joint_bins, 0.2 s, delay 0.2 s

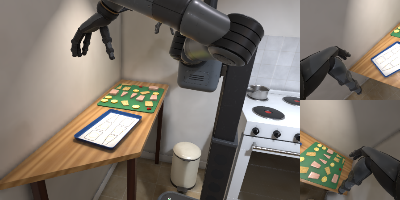R joints -22 74 64 126 91 -98 18, 379 -474 477, 0 0 -100, 100 0 0, 96, tips 17 -13 122, 29 106 123, 6 107 125, -18 107 121. L joints 99 145 -78 129 -69 70 -173, 359 365 464, -1 0 -100, -100 0 1, 96, tips 17 13 122, 29 -106 123, 6 -107 125, -18 -107 121. Torso joints 812. Base. Camera -50 948 603, 31 -86 -40, -93 -36 5

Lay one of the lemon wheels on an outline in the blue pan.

128 128 128 127 128 128 128 255 128 128 128 128 128 128 128 128 128 128 128 128 128 127 128 128 128 128 128 255 128 128 128 128 128 128 128 128 128 128 128 128 128 135 128 142
